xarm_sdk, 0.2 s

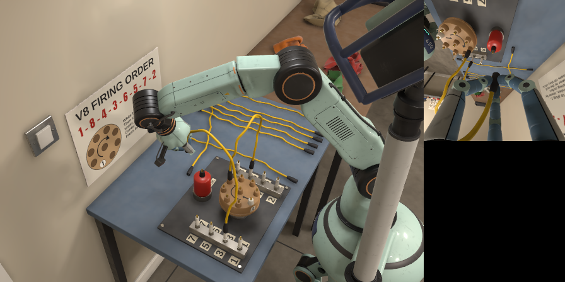R 479 152 1098, -6 -50 -86, 93 -34 13, 9, tips 0 -12 146, 12 7 147, -9 8 146. Base. Camera -7 830 1904, 37 -63 -69, -86 -52 1
arm.set_servo_cartesian([478.5, 152.2, 1097.9, 171.6, 29.3, 66.0])
arm.set_gripper_position(57)
arm.move_thumb(0.0, -12.1, 146.2)
arm.move_index(12.2, 7.5, 146.5)
arm.move_middle(-8.9, 7.6, 145.9)
base.move(0.0, 0.0, 0.0)

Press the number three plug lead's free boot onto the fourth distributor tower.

arm.set_servo_cartesian([435.3, 163.0, 1080.3, 176.2, 30.5, 72.5])
arm.set_gripper_position(129)
arm.move_thumb(0.0, 12.1, 130.9)
arm.move_index(-18.5, -10.5, 121.6)
arm.move_middle(19.6, -11.5, 121.2)
base.move(-0.2, 0.0, 0.0)
